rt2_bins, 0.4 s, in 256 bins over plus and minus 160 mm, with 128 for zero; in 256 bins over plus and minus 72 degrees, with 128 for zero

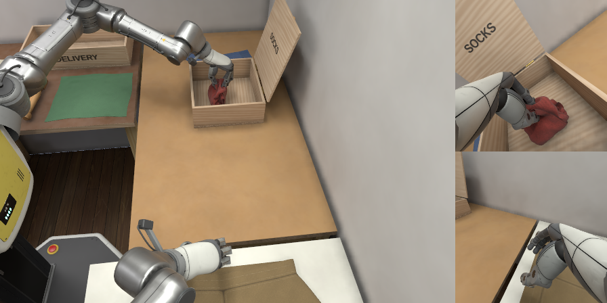R 600 -170 931, -3 47 -88, 100 6 0, 53, tips 13 16 134, 25 85 135, 6 85 135, -11 86 131. L 700 487 892, -1 0 -100, -100 -2 1, 5, tips 16 -33 135, 24 -53 135, 6 -55 137, -12 -52 131. Base. Camera 621 -522 1697, 7 65 -76, 100 -9 1

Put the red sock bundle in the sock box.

0 128 128 128 128 128 128 124 128 128 128 128 128 128 128 128 128 128 128 128 159 129 107 128 128 128 255 128 128 128 128 128 128 128 128 128 128 128 128 128 128 128
